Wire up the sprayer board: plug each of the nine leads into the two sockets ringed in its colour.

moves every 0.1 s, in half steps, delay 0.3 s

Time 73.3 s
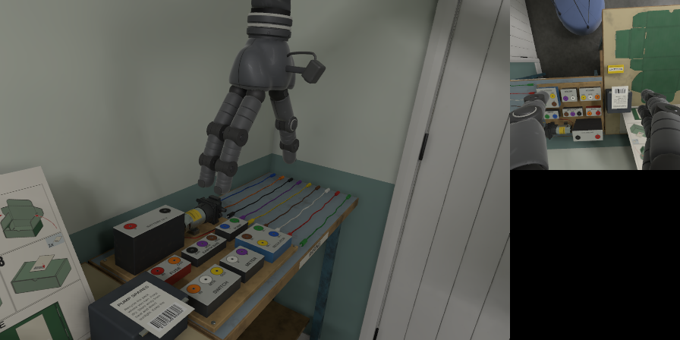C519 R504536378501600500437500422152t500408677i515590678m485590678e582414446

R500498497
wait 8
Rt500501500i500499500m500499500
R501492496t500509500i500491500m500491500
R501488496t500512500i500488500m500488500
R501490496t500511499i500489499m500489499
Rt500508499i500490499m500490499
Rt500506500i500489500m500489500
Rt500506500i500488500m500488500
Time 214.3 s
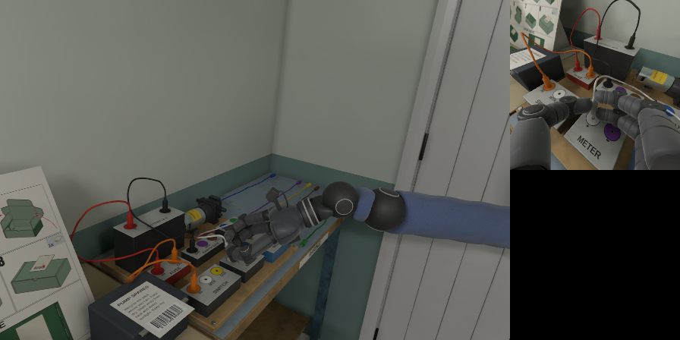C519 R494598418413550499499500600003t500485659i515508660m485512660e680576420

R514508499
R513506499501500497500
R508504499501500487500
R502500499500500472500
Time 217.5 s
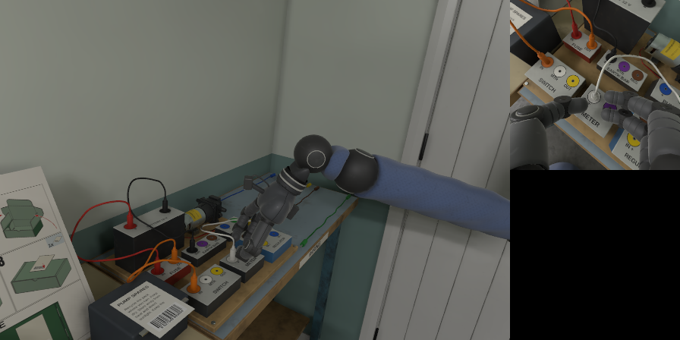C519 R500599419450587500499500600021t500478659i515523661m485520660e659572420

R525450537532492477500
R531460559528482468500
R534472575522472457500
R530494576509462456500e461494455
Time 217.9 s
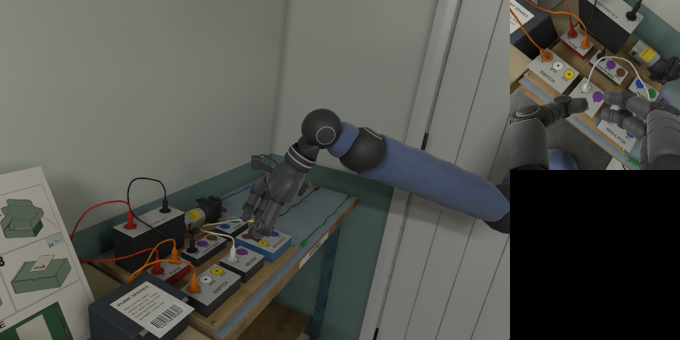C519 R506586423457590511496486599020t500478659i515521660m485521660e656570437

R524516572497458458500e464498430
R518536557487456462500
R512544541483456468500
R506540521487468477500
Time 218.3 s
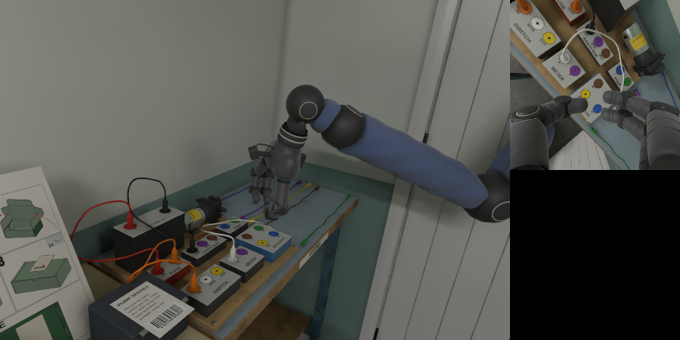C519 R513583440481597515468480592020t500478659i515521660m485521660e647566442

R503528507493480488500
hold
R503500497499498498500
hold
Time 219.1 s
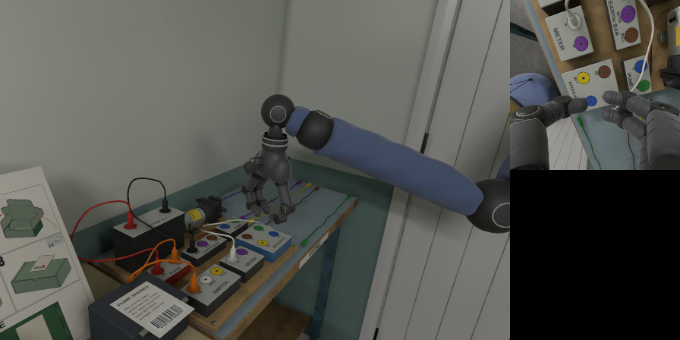C519 R516593448500600500439500579020t500478659i515521660m485521660e638564425

R524534456500506494500
R512530476497500493500
hold
R501498497
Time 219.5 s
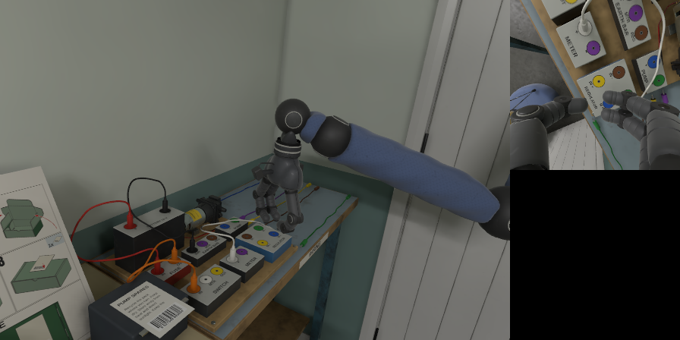C519 R521595438497600501451498587020t500478659i515521660m485521660e646567424

hold
hold
hold
R525496525502490506500
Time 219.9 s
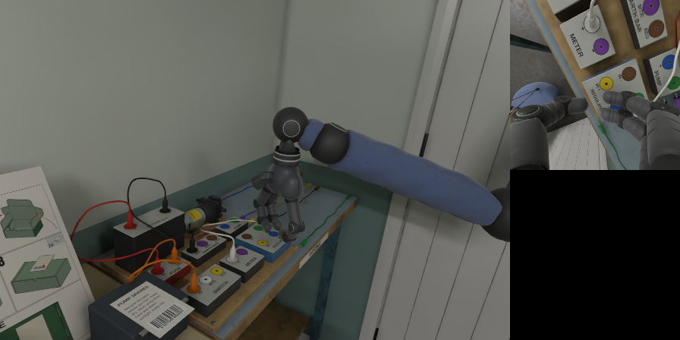C519 R522598436500600500451500587020t500478659i515521660m485521660e646568423

R545498549502482510500
R536498537501488508500
hold
R501498497
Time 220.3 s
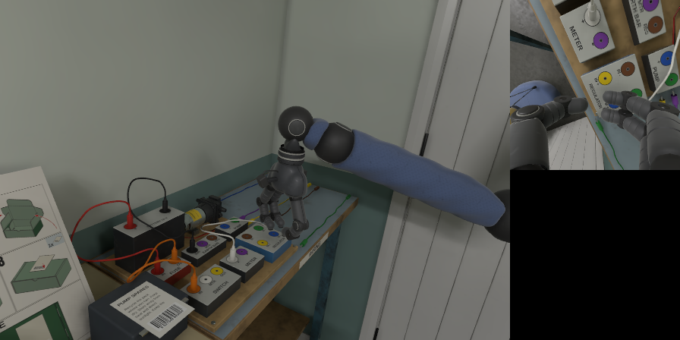C519 R525598440497600501446498584020t500478659i515521660m485521660e649568423

hold
hold
hold
R504488499503504507500
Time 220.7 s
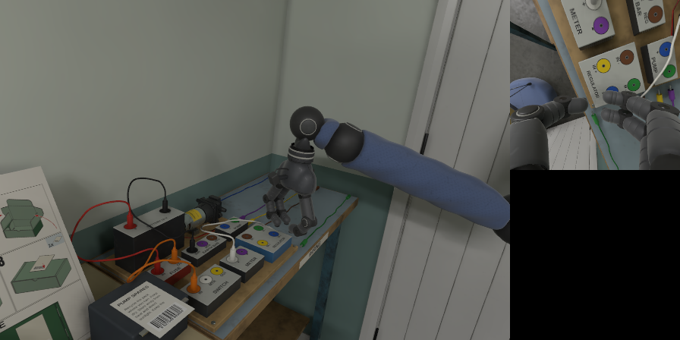C519 R528598443495600501444496583020t500478659i515521660m485521660e654570423

R503480501506508515500
R504476505512514530500
R504476511517522543500
R506478521513520551500
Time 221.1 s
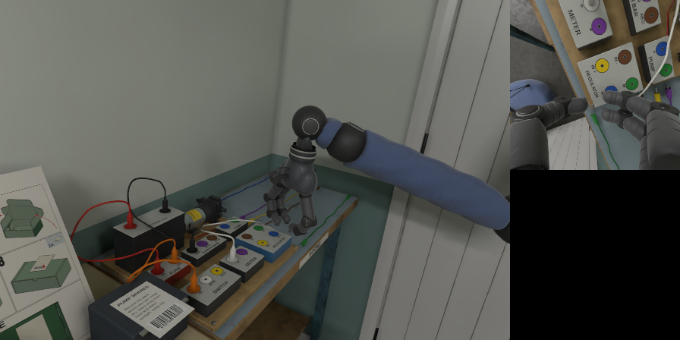C519 R528596444491600502446493584020t500478659i515521660m485521660e655571424

R505482528507514551500
R500492534501506553500
R497500542497500557500
R498502544492494550500e588520390
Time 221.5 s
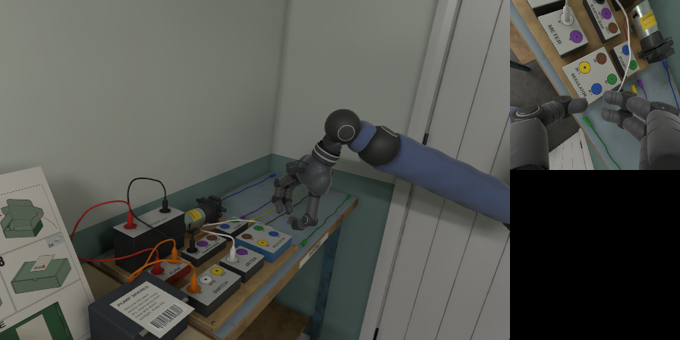C519 R528592448462591515464470588020t500478659i515521660m485521660e673573441

R499506537487490537500e547514385
R500512532485488527500e512506427
R500516532482486520500e491502478
R496518534478482511500e470498527
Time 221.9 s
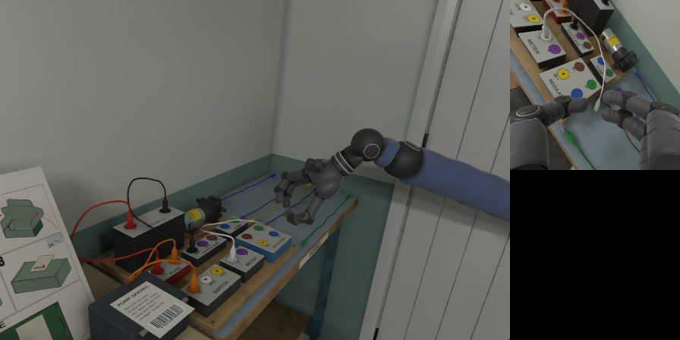C519 R526591457432572511475463590020t500478659i515521660m485521660e694576436

R493522533475478501500e448492570
R493524531472478489500e424486592
R491524525471480475500e395476605
R490522519472482468500
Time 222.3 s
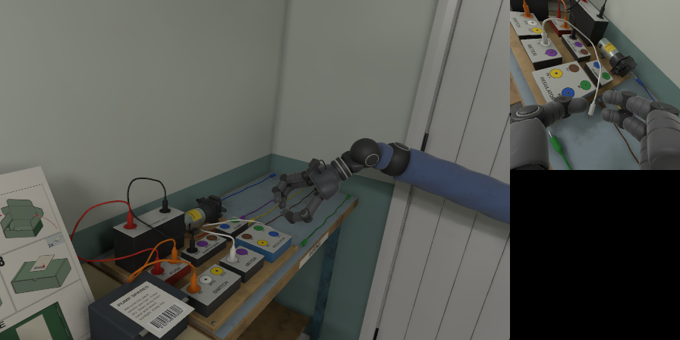C519 R525595463423564493469473591020t500478659i515521660m485521660e693577429

R494516511479486469500
R496508506485490474500
R494504502488490475500e437458591
R494504500491492476500e457450620
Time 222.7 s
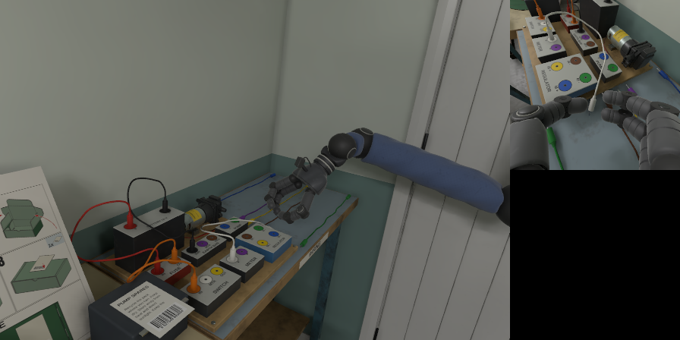C519 R523601468437572470455498589020t500478659i515521660m485521660e675572448

R497506503493494481500e475456602
R499508503496496489500e485472560
Re489486528
R501498497
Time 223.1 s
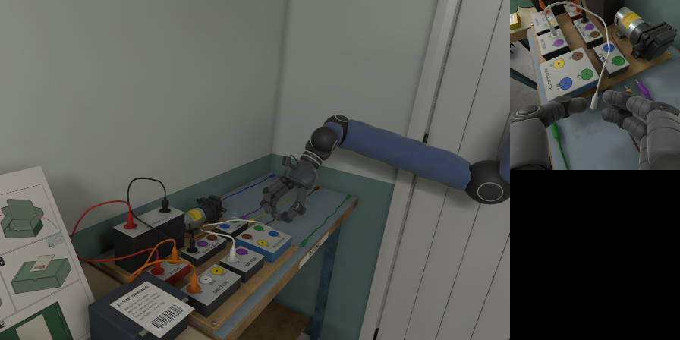C519 R523604468452578460451514586020t500478659i515521660m485521660e663564467

R501496497500500500500
hold
Rt500502500i500498500m500498500
R495508493t500503499i500497499m500498499e501492513
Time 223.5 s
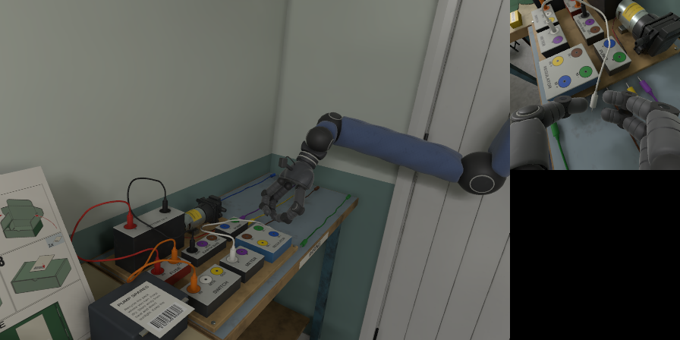C519 R522605468455579458450517585020t500478659i515521660m485521660e661561475

R488520485502502499500t500502500i500498500m500498500e503488525
R487522484t500504498i500496498m500497499e502490523
R491518488500502500500t500500501i500500501m500500501e500494517
R494512490500502500500t500499501i500501501e499492515
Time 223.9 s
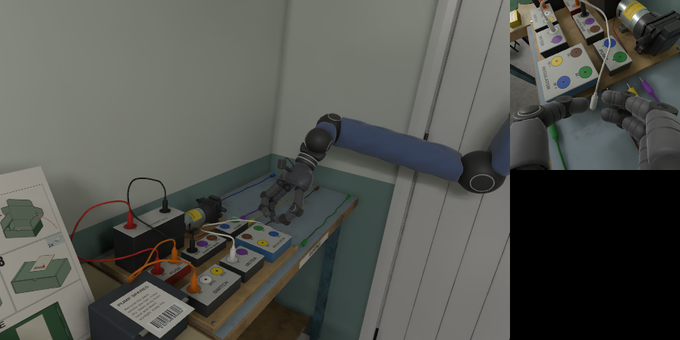C519 R521607467456579458450517585017t500480658i515519660m485519659e662561476

R495508491i500501501e500492515
R498504494e500494511
hold
hold
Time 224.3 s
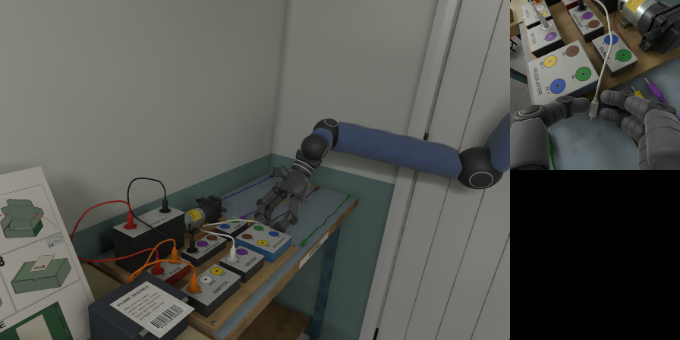C519 R519611465456580459452517586015t500480659i515518660m485518660e662559480

Rt500501500i500499500m500499500
Rt500506500i500495500m500495500
hold
Ri500495500m500495500
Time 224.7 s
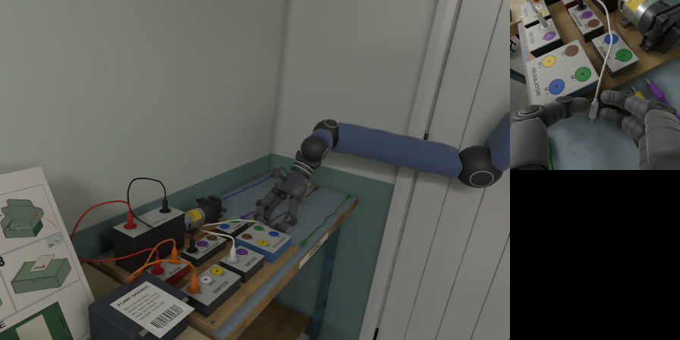C519 R519611465455580460452517586016t500480659i515518660m485518660e663558481

Rt500504500i500495500m500495500
Ri500495500m500495500
Rt500499500i500494500m500500499
R501496497t500501499i500499500m500498499
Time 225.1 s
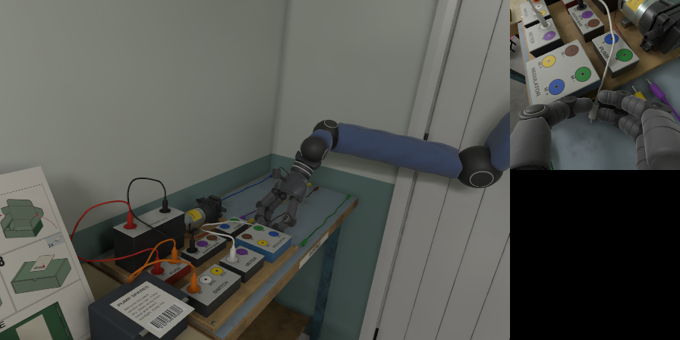C519 R519612465455580459452517586005t500486659i515513660m485513660e663558481

Rt500504497i500499498m500496498
Rt500507496i500497497m500494497
Rt500509495i500495497m500492496
Rt500508495i500496498
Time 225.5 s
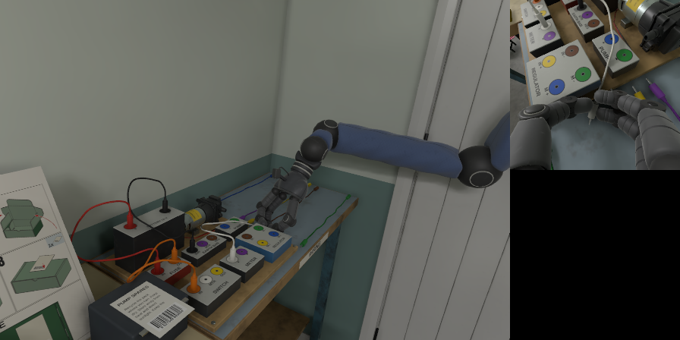C519 R519612465455580459452517586002t500486659i515508660m485513660e663558481

hold
hold
hold
hold
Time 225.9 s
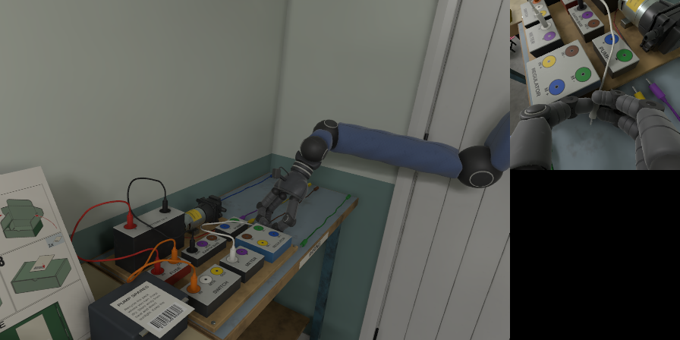C519 R519612465455580459452517586000t500487659i515504657m485514661e663558481

R505490502e500494515
R508484503e504488526
R507476502498502501500e508488527
R505468496497506503500e513488527
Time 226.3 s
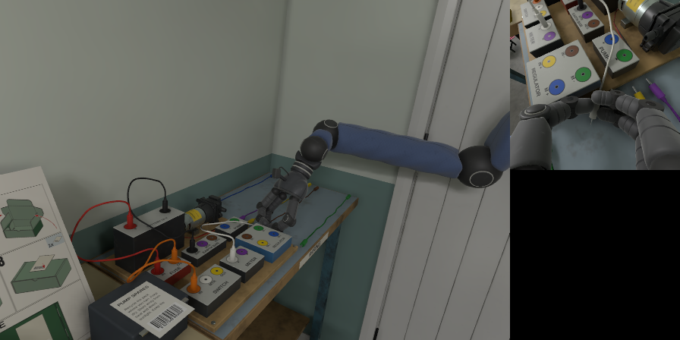C519 R519611465455580459452517586000t500488658i515504657m485514662e663558481

R503448492496510506500e525486537
R503430486493514509500e533490530
R508422482490518513500
R507516512501496497500e488498496
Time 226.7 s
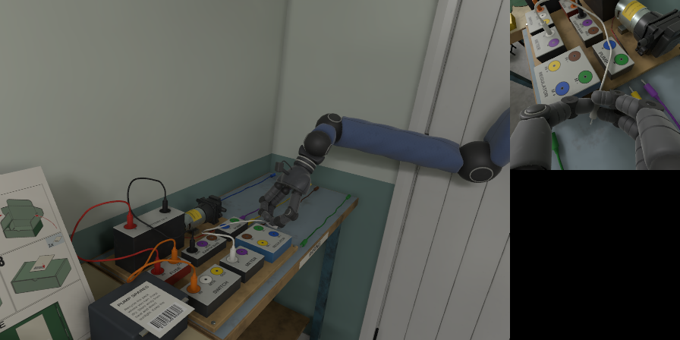C519 R520606465453579460454517587000t500488658i515504657m485514662e666556487

hold
R511538511503490497500e474500493
R510544515
R504510505499498498500
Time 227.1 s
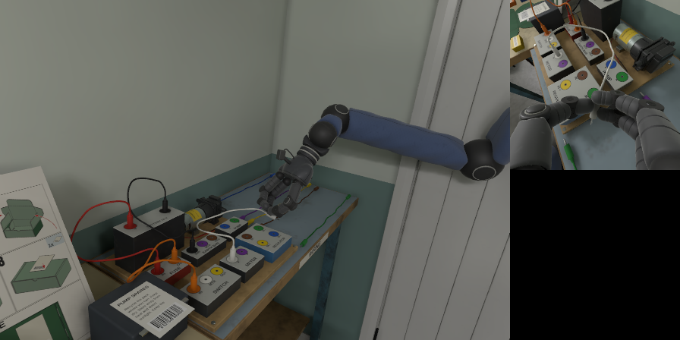C519 R517596460448576461459518589000t500488658i515504657m485514662e670555490

R505510507501500497500
hold
hold
R503500501500500500500e489504489
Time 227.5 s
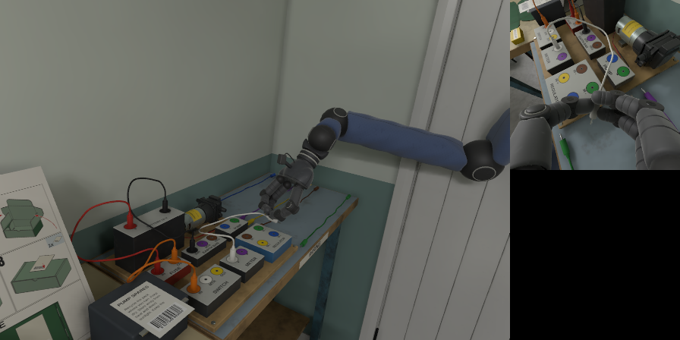C519 R519601462450576459455518588000t500488658i515504657m485514662e669556489

Re487508477
Re485512472
Rt500506497m500490494e484510476
hold
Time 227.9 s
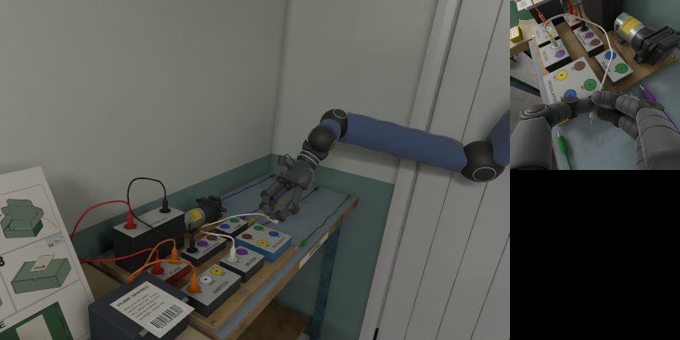C519 R520602463450576459455518588000t500488658i515504657m485514662e669556488

hold
hold
hold
R502496499e493502494
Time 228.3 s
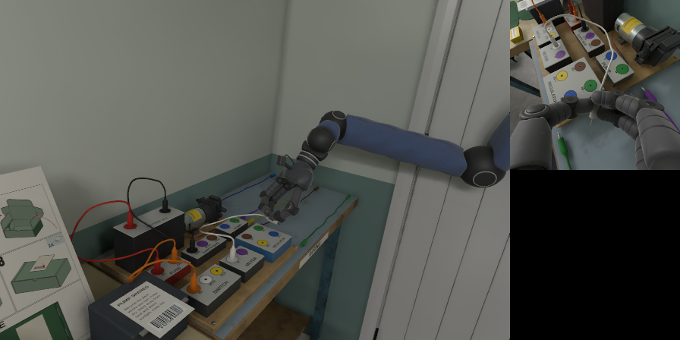C519 R519602463450576459455518588000t500488659i515504657m485514662e667559483

Re488510475
Re483516457
Re481516452
Re479516452
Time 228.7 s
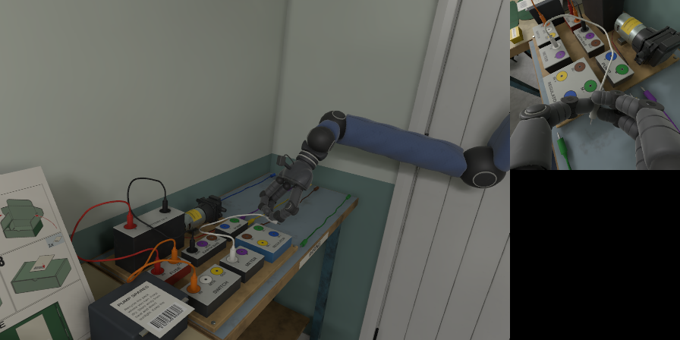C519 R519602463450576459455518588000t500487659i515504657m485514662e666559483

Re480512459
hold
hold
hold
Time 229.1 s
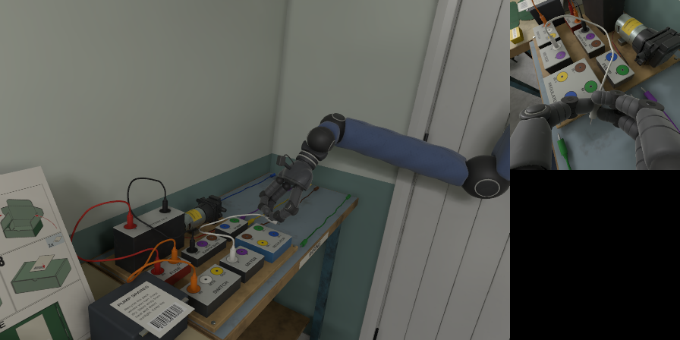C519 R519602463450576459455518588000t500487659i515504657m485514662e663563472

hold
R505494485504510516500
R507492474508522531500
R512492472511528534500
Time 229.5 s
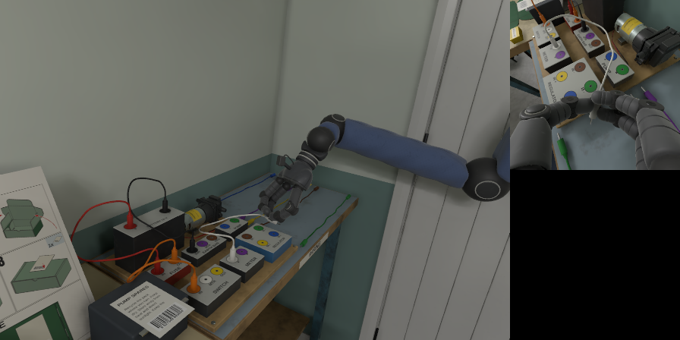C519 R519602463450576459455518588000t500487659i515504657m485514662e662563470

R515490477514532531500
R514492482515534522500
R512494491514532508500
R511496500514530492500e527510442
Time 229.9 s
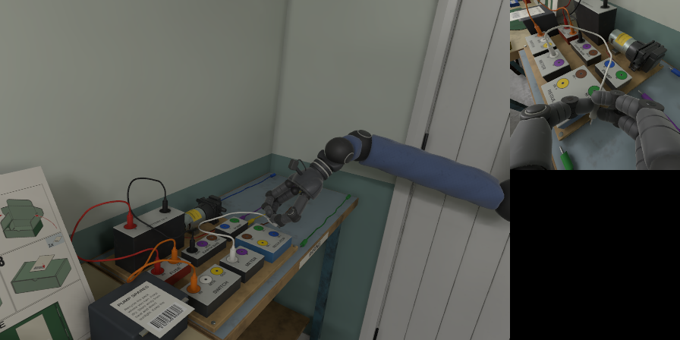C519 R519600459431567473467505594000t500488659i515504657m485514661e678571455

R511496506515526479500
R511496513515520466500
R511496522516514457500
R511500528519506454500
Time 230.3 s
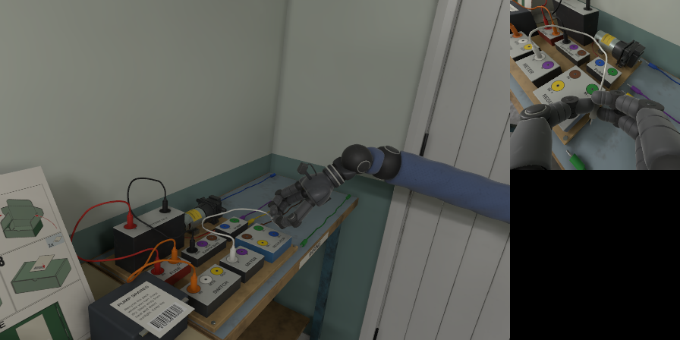C519 R521600458426567493486495599000t500487659i515504657m485514661e691576438

R513502534520500453500
R514502535521494455500
R516506535520486458500
R517508532516480464500
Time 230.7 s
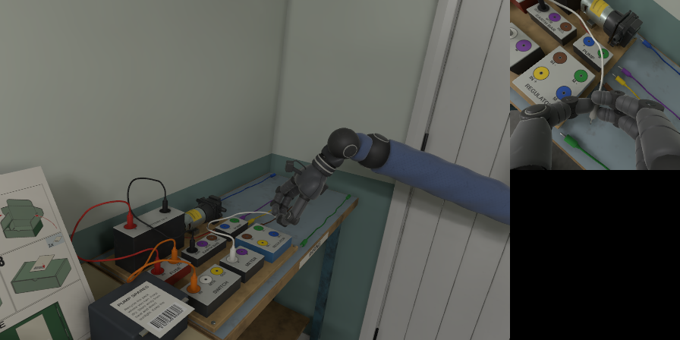C519 R525601464452587510492485599000t500487659i515504657m485514661e680575439

R518510529514474471500m500489494
R518514523509472475500
R519518521504470477500
R518518512496468480500
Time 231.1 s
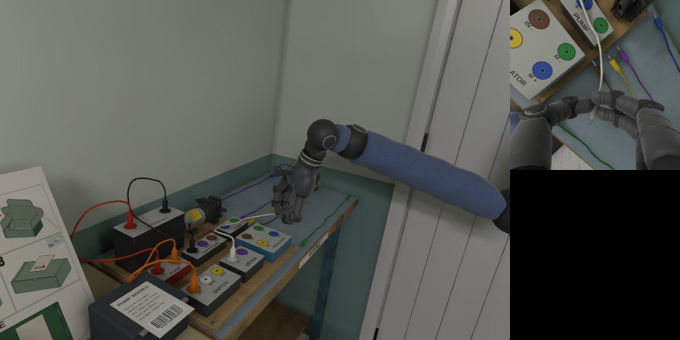C519 R529604473475595518475476594000t500487659i515504657m485514661e665572439

R517516506490468480500
R517518500485470478500
R515518494482470477500
R512520493484476481500
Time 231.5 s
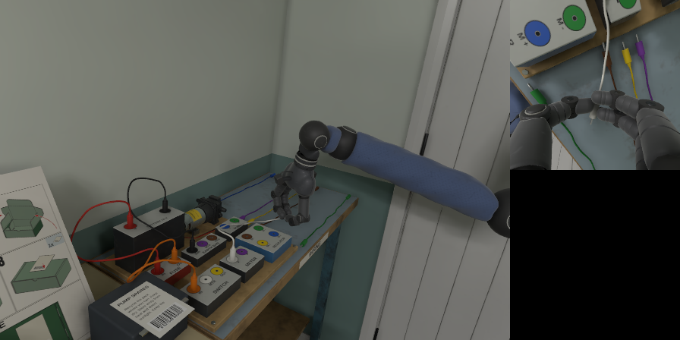C519 R533609477487598514450482584000t500487659i515504657m485514661e658571433

R507522495
R503516497
hold
R503500497500500500500t500508495m500492496
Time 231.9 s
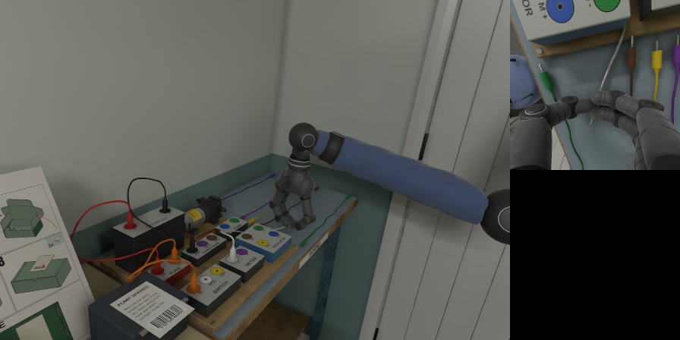C519 R536614476500600500433500574000t500487659i515504657m485514661e644567418

hold
hold
Rt500506496i500501501m500493497
Rt500500498i500507502m500499498
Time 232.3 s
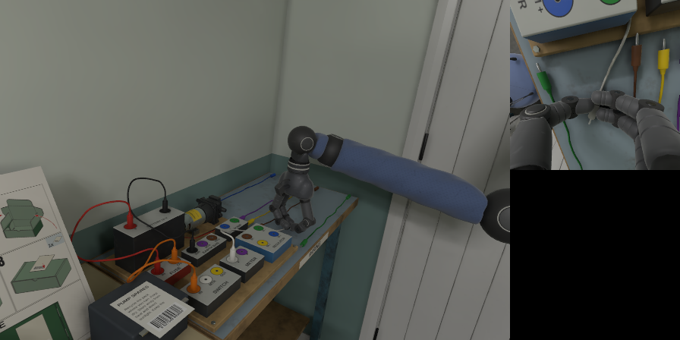C519 R536615476500600500433500574000t500488659i515504657m485513660e644567420

Rt500493499i500514503m500506499
Rt500490500i500516503m500508500
Rt500490502i500514503m500508501
Rt500495501i500511503m500505501
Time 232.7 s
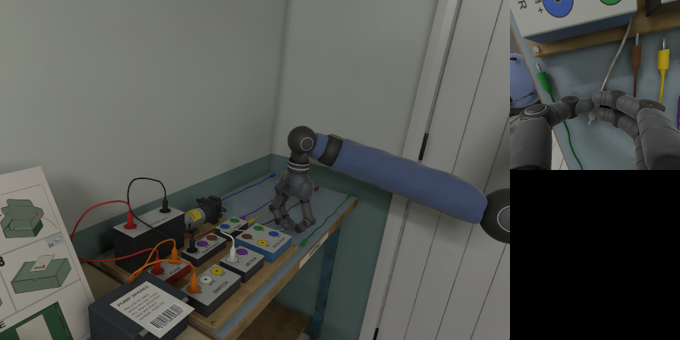C519 R536615476500600500433500574000t500487658i515507657m485513660e644567420

Rt500499500i500508502m500503500
Ri500507502
hold
Ri500504502
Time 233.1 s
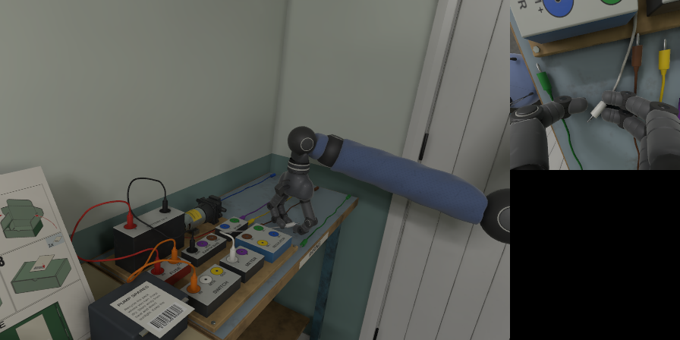C519 R536615476500600500433500574021t500477659i515520659m485522660e644567420

R502496499i500503502m500499499
R502494499i500502502m500498499
R499490498e487494499
R501484497i500500501m500498500
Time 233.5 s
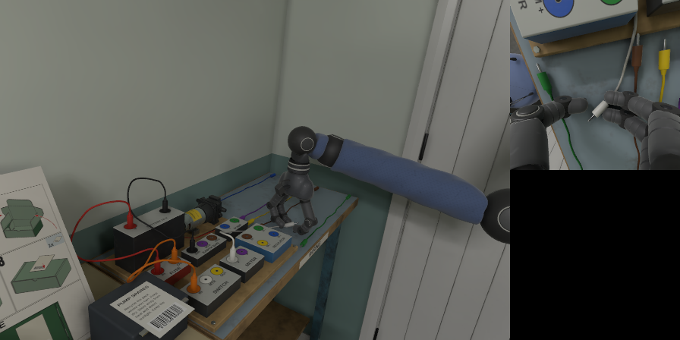C519 R536615476500600500433500574022t500478658i515523660m485523660e644567420

R501484497
Ri500498499
Ri500497499
Ri500497499
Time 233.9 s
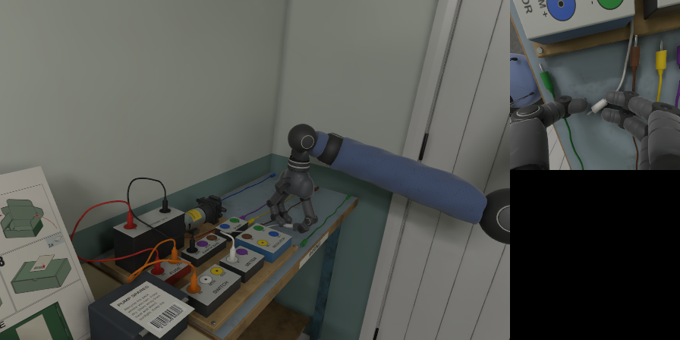C519 R536614476500600500433500574022t500478658i515524661m485521660e643566418

hold
R499496498500500494500
R499494498500500485500
R497494499502502478500
R498494501503502480500e475488535
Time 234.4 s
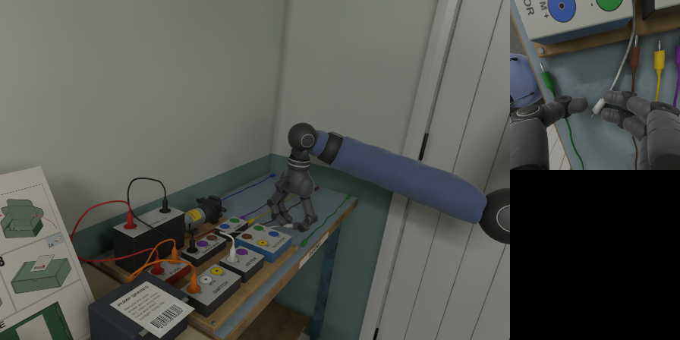C519 R536613476500600500433500574020t500478659i515521660m485521660e642566418

R498492501502502482500e501500553
R500492500502504484500e519506570
R500494500505504490500e524506572
R499492498505510496500e517502554
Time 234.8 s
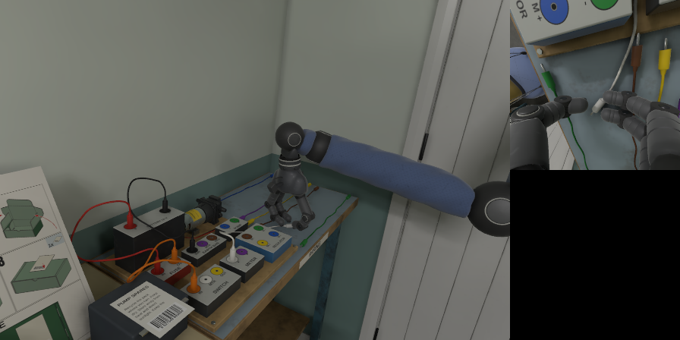C519 R535613476514599501434509575020t500478659i515521660m485521660e637564422

R498490501507516502500
R497488503509522512500
R499488503507528523500
R500490504504534526500
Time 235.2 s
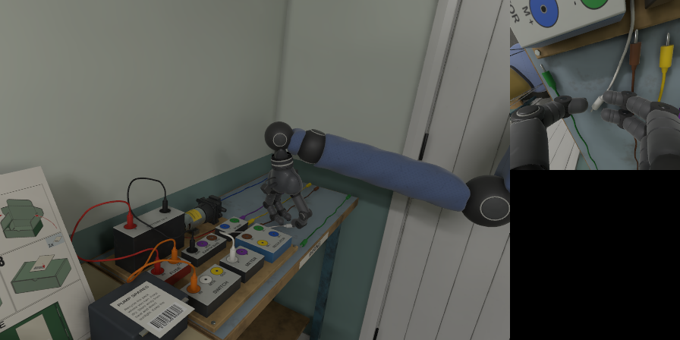C519 R535612477523597502439513578020t500478659i515521660m485521660e642565435

R500496504501536523500
R500504504498538518500
R499508503497536514500
R500508500497524508500
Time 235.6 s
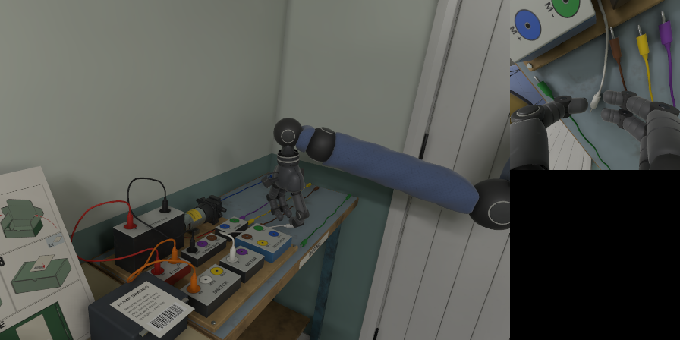C519 R534610478510599504455501590020t500478659i515521660m485521660e648568436

R501504497
R501506497
R502514499
R502516499
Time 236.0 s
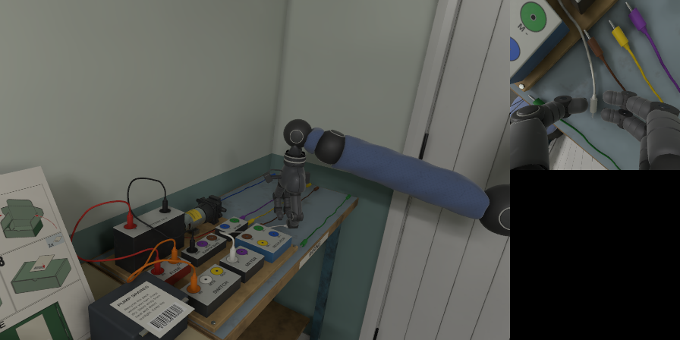C519 R533612479501600500479500598020t500478659i515521660m485521660e652569433

R501512497
R501504497
hold
R503498497
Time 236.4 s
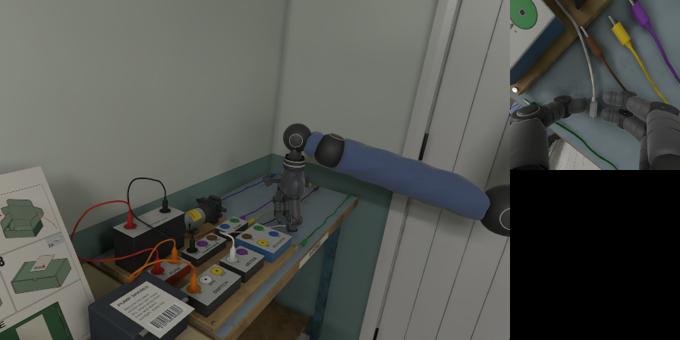C519 R534615479501600500479500598020t500478659i515521660m485521660e653570433

hold
Rt500502500i500497500m500498500
Rt500504500i500495500m500495500
Rt500504500i500495500
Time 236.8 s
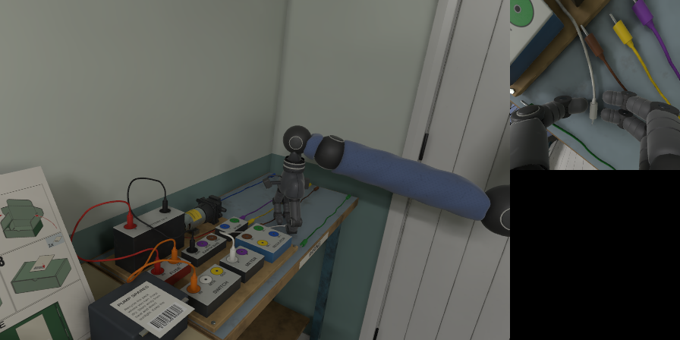C519 R534616479500600500479500598020t500478659i515521660m485521660e653570433

Rt500504500i500495500m500495500
Rt500503500i500495500m500495500
Rt500503500i500495500m500495500
Rt500504500i500495500m500495500
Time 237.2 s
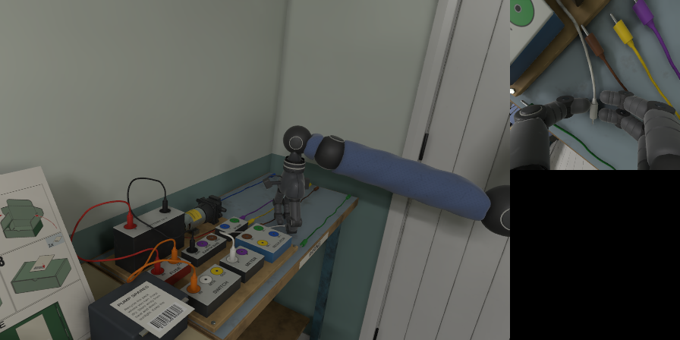C519 R534616479500600500479500598012t500482658i515516660m485516660e653570433

Rt500499500i500495500m500501500
Rt500498500i500495500
Ri500494500
Ri500494500
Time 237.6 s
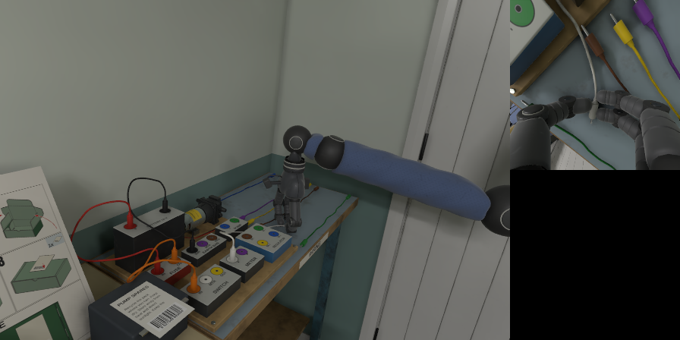C519 R534616479500600500479500598005t500484659i515511660m485512660e653570433

Rt500501500i500498500
Rt500505498i500499498m500497499
Rt500508497i500497497m500495498
Rt500509496i500495497m500493497
